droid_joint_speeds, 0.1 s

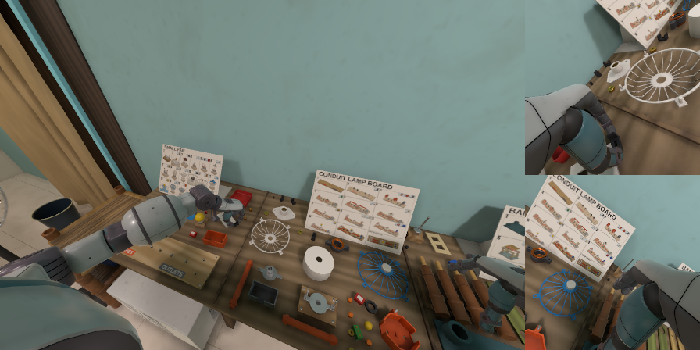R joints 77 93 -86 131 47 -49 55, 490 -429 1020, 0 -1 -100, 100 0 0, 119, tips 21 -14 152, 30 130 154, 6 130 154. L joints 25 56 -30 103 59 -50 -6, 614 346 841, 1 0 -100, -85 53 -1, 12, tips 21 -34 153, 23 -79 154, 9 -55 88. Torso joints 555. Base. Camera 129 29 1550, 76 27 -60, 34 -94 0

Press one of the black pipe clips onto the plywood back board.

[0.00, 0.00, 0.00, 0.00, 0.00, 0.00, 0.00, 0.00, 0.000, 0.000, 0.000, 0.000, 0.000, 0.000, 0.000, 0.000, 0.000, 0.08, 0.13, 0.07, 0.20, 0.09, -0.18, 0.13, 1.00, 0.000, 0.000, 0.000, 0.000, 0.000, 0.000, 0.000, 0.000, -0.011, 0.000, 0.000, 0.000, 0.00]
